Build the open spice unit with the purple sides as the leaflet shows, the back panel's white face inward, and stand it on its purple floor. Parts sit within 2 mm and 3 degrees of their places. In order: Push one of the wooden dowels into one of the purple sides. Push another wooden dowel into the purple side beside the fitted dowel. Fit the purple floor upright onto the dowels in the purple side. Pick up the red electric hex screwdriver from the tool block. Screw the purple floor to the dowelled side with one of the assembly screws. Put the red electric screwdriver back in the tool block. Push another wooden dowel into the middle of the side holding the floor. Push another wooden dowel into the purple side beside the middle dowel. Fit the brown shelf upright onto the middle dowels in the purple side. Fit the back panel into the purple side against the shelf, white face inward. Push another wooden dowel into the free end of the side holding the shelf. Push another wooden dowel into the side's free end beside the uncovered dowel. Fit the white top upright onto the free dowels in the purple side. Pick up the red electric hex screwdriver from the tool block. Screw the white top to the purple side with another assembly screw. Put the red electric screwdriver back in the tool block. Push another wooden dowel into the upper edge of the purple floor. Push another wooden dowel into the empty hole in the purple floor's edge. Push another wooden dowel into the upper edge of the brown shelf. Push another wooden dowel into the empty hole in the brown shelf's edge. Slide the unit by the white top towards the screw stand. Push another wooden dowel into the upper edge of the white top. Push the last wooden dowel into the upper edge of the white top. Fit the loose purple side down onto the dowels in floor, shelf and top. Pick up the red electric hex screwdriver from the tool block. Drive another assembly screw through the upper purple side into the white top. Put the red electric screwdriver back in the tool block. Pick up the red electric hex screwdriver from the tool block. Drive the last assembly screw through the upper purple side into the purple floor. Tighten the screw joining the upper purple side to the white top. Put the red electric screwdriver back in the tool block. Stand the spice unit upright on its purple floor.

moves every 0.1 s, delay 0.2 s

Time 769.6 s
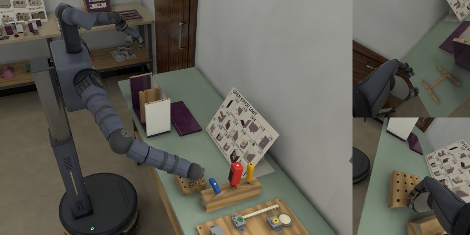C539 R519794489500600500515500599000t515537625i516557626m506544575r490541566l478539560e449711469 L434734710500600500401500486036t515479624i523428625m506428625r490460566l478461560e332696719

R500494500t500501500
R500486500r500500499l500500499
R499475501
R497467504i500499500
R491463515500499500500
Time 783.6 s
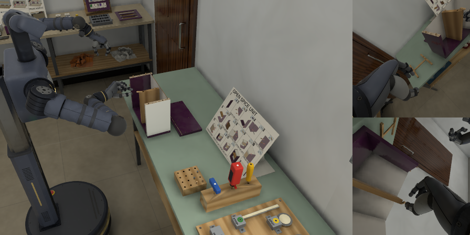C539 R438750611600503502499486599008t515530624i515563625m506544575r490540566l479539559e433735521 L386734689500600500401500486036t515479624i523428625m506428625r490460566l478461560e284696699

hold
hold
R500500500
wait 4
R504500499
R507500497
R509499497
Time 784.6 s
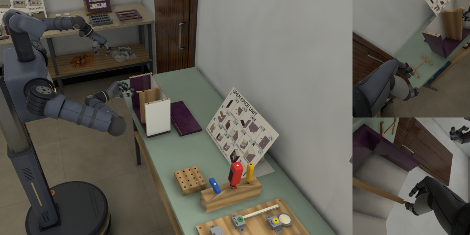C539 R439750611600503502499486599008t515530624i515563625m506544575r490540566l479539559e434735520 L386734689500600500401500486036t515479624i523428625m506428625r490460566l478461560e284696699

R508499498
R507500499
R505500499
R505500500
R505500500
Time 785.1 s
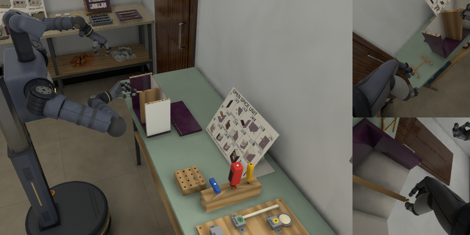C539 R443750610600503502499486599008t515530624i515563625m506544575r490540566l479539559e434734517 L386734689500600500401500486036t515479624i523428625m506428625r490460566l478461560e284696699

hold
R501500500
hold
hold
R503500500
R505500500
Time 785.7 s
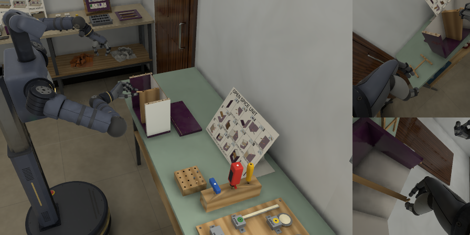C539 R445750610600503502499486599008t515530624i515563625m506544575r490540566l479539559e434733517 L386734689500600500401500486036t515479624i523428625m506428625r490460566l478461560e284696699

hold
hold
Rt500505500i500497500
Rt500506500i500496500
Ri501496500
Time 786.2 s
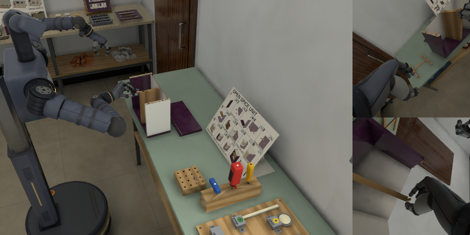C539 R446750610600503502499486599008t515530624i515563625m506544575r490540566l479539559e435733516 L386734689500600500401500486036t515479624i523428625m506428625r490460566l478461560e284696699

Rt500505500i501495500
Rt500505500i501496500
Rt500505500i500495500
Rt500502499i500497499m500500499
Rt500502499m500500498r500500498l500500499
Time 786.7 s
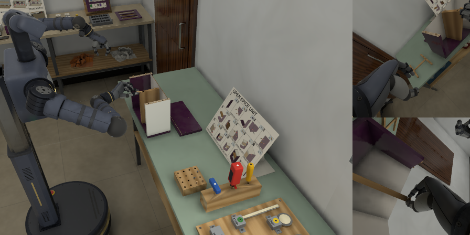C539 R446750610600503502499486599000t515538625i516558626m506544575r490540566l479539559e435733516 L386734689500600500401500486036t515479624i523428625m506428625r490460566l478461560e284696699

Rm500500497r500500497l500500498
R500496499
R500492499m500500498l500500498
R500490500
R500491500e503493502
